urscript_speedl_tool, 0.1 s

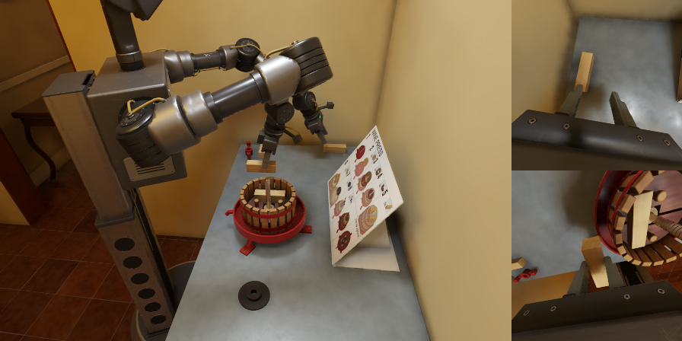R -5 593 909, -26 97 4, -16 0 -99, 29. L 264 676 1216, 47 88 9, -19 20 -96, 50. Base. Camera 783, -4 57 82, 100 7 0

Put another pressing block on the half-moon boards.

speedl(in_tool([-0.011, 0.158, -0.174, 0.00, 0.00, 0.00]), a=5) # right
rq_move(255) # right
speedl(in_tool([-0.001, -0.103, 0.104, 0.02, 0.03, 0.00]), a=5) # left
rq_move(139) # left
set_base([0.000, 0.000, 0.00])
